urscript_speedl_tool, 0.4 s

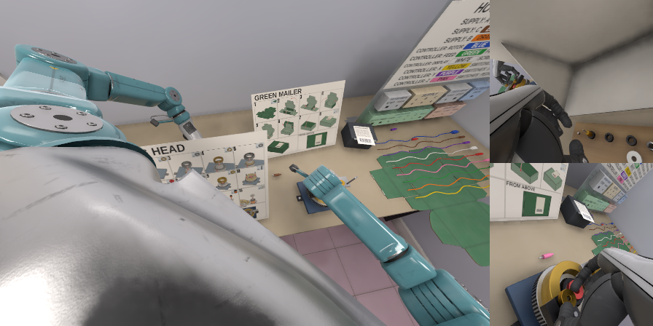R 273 572 245, -1 100 0, 84 1 54, 10, tips 17 29 107, 18 64 108, 7 45 64. L -201 568 415, 0 100 0, -75 0 66, 11, tips 17 -28 107, 18 -66 107, 6 -44 74. Base. Head 39 58. Camera 674, 0 85 53, 100 0 0

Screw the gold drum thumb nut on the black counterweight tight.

speedl(in_tool([-0.001, -0.002, 0.000, 0.00, 0.00, 0.51]), a=5) # right
rq_move(223) # right
set_thumb([-0.003, -0.021, 0.009]) # right
set_index([-0.004, 0.025, 0.009]) # right
set_middle([0.000, -0.001, 0.003]) # right
speedl(in_tool([0.000, 0.000, 0.000, 0.00, 0.00, 0.00]), a=5) # left
rq_move(224) # left
set_thumb([0.000, 0.000, 0.000]) # left
set_index([0.000, 0.000, 0.000]) # left
set_middle([0.000, 0.000, 0.000]) # left
set_base([0.000, 0.000, 0.000])
set_head([0.00, 0.00])
